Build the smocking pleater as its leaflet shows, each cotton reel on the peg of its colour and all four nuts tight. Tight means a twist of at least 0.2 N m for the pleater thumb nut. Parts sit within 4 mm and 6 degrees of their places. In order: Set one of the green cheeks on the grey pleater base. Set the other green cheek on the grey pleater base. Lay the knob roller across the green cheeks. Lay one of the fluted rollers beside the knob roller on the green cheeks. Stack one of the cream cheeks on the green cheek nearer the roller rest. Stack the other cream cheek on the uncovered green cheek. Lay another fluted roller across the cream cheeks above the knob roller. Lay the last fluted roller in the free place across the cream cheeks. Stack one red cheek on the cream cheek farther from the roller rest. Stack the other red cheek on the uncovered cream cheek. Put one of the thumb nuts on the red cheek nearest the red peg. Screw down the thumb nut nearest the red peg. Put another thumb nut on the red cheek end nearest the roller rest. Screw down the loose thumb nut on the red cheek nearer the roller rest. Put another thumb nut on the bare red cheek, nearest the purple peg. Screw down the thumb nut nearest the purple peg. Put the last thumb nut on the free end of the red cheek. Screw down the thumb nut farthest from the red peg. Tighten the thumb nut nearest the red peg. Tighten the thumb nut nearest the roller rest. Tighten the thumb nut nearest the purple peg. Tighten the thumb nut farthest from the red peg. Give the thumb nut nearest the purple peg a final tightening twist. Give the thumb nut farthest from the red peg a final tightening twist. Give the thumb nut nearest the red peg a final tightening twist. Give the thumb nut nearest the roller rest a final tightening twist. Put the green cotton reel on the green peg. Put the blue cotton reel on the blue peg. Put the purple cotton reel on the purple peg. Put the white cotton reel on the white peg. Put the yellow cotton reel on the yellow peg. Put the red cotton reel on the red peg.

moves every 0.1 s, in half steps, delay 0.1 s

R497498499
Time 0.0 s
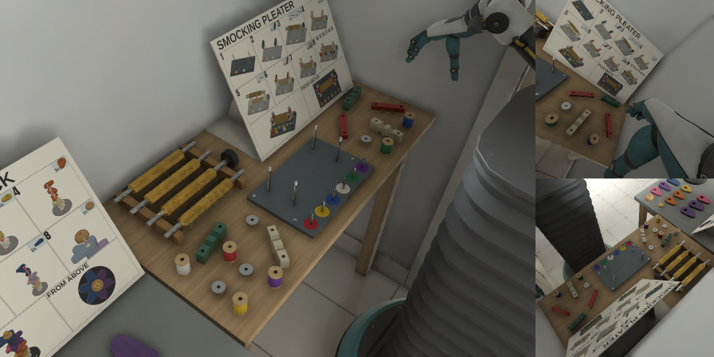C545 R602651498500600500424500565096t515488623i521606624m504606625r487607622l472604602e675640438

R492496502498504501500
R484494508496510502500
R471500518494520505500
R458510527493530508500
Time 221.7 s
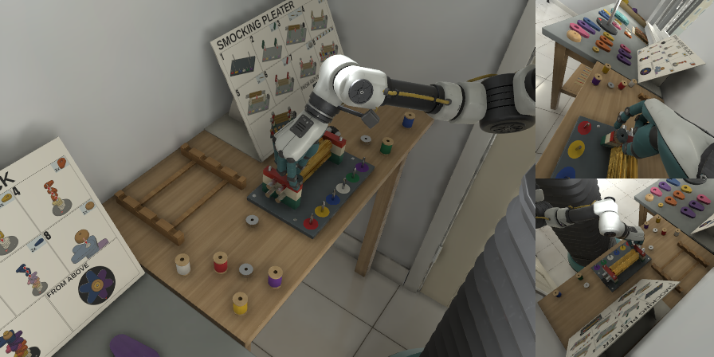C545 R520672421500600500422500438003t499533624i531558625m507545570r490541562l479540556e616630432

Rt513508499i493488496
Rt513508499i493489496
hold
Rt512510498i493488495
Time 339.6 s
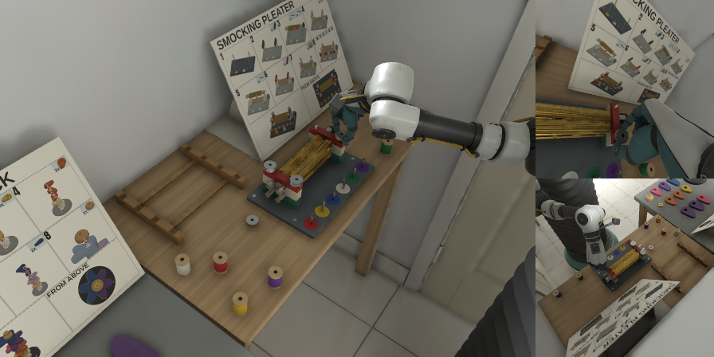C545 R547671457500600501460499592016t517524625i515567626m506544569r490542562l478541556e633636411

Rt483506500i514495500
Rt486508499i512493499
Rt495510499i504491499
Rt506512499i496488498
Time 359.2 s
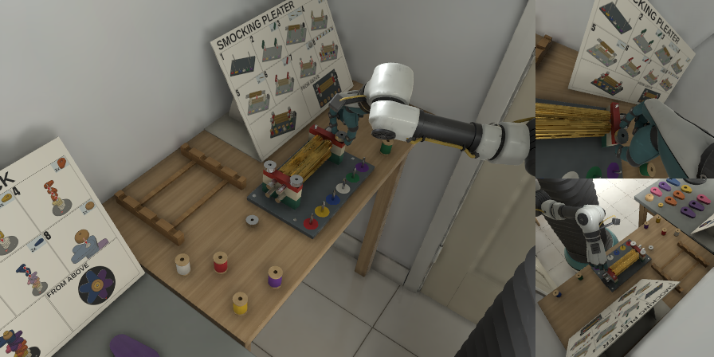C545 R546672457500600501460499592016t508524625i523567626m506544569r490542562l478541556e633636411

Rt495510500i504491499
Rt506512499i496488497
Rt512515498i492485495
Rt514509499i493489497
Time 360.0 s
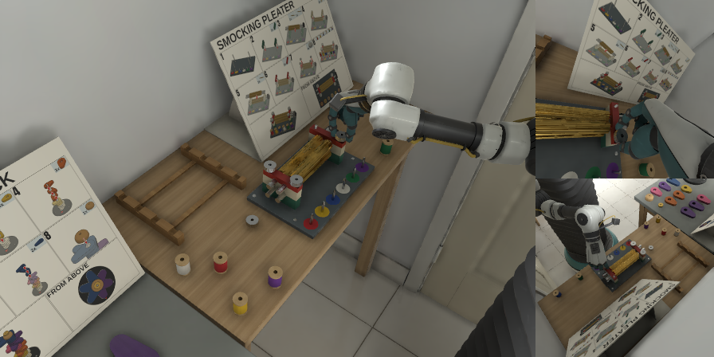C545 R547671458500600501460499592006t505531625i526559626m506544569r490542562l478541556e633636411

Rt513514495i494488494
Rt512515495i494487494
Rt511516495i496486495
Rt510517495
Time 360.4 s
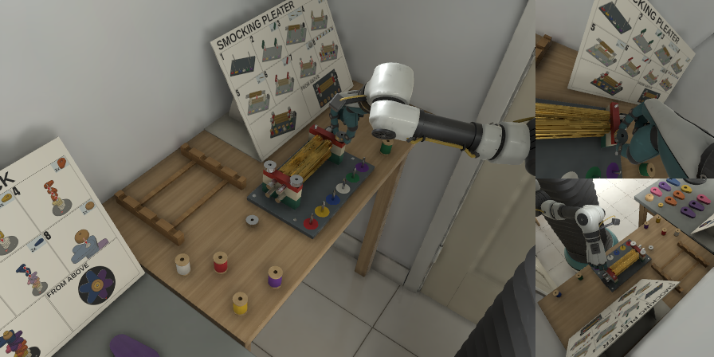C545 R547672458500600501460499592010t512528625i518563626m506544569r490542562l478541556e633636411

Rt504500500i498501500
Rt502497500i499503500
Rt501496500i499504500
Rt498497500i502503500
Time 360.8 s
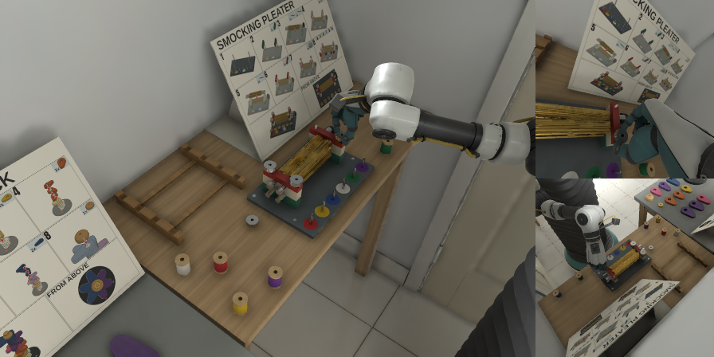C545 R547672457500600501460499592014t516526625i515566626m506544569r490542562l478541556e633636411

Rt491500500i508501500
R501498499t485504500i514496500
Rt484508500i514493500
Rt492509499i508492499
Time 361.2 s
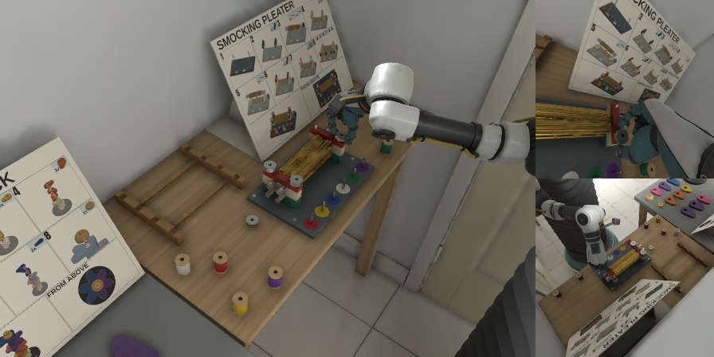C545 R546672457500600501460499592014t505526625i526565626m506544569r490542562l478541556e633636411

Rt502511499i499489498
Rt510514498i493486496
Rt512514498i492486496
Rt513509499i493489496
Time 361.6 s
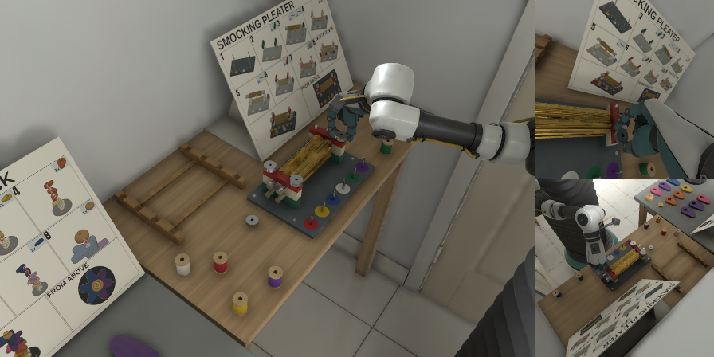C545 R547672457500600501460499592001t501534624i529557625m506544569r490542562l478541556e633636411

Rt513509499
Rt514509498i493489495
Rt514511497i493489495
Rt514513496i493488494
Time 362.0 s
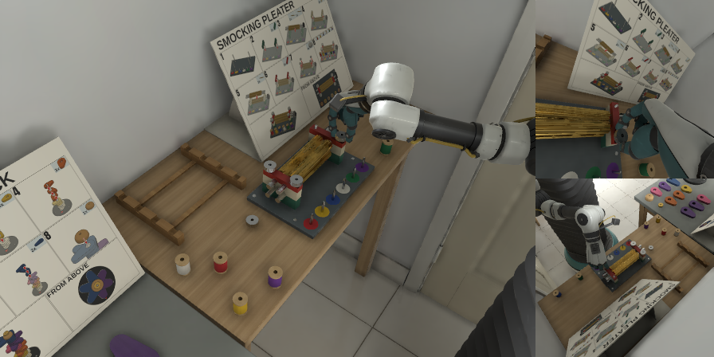C545 R547672458500600501460499592006t505531625i526559626m506544569r490542562l478541556e633636411

Rt513514495i494487494
Rt512516495i495486495
hold
Rt508517495
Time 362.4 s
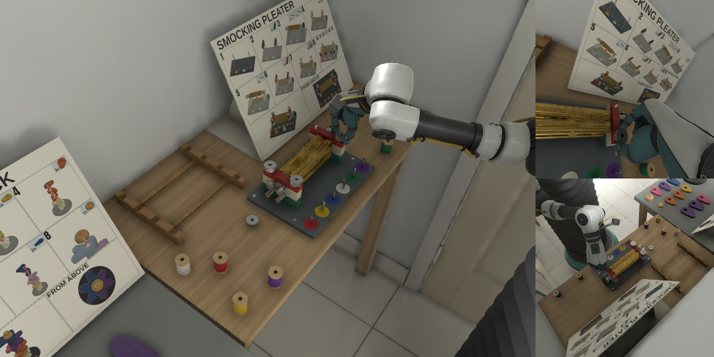C545 R547672458500600501460499592011t514528625i517563626m506544569r490542562l478541556e633636411

Rt502499500i499502500
Rt501496500i499505500
Rt499496499
Rt493498499i505502499
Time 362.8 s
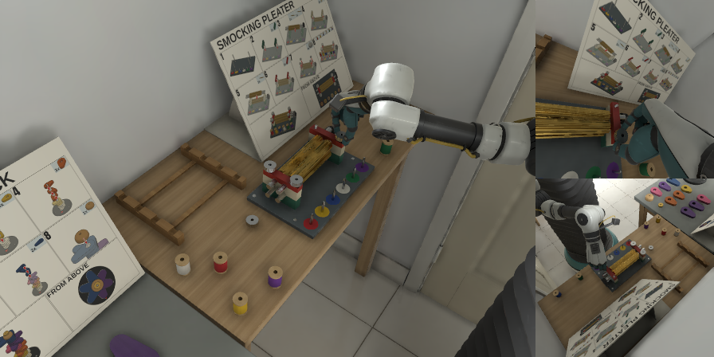C545 R547672457500600501460499592015t516525625i515567626m506544569r490542562l478541556e633636411

Rt487502500i512498500
Rt484506500i515494500
Rt489508500i511492500
Rt498510500i503490499
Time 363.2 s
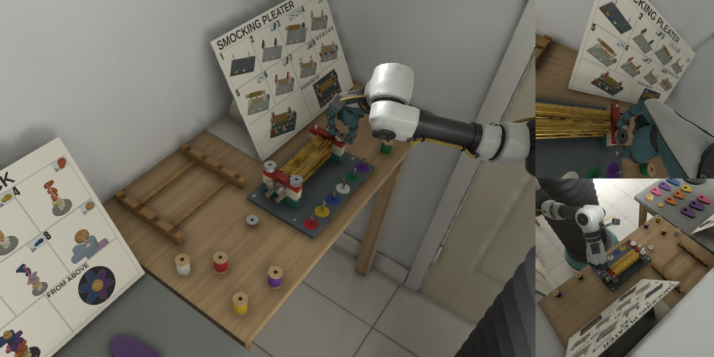C545 R546672457500600501460499592012t501527625i529564626m506544569r490542562l478541556e633636411

Rt507513499i495487497
Rt512515498i492485495
Rt513510499i493489496
Rt513509499
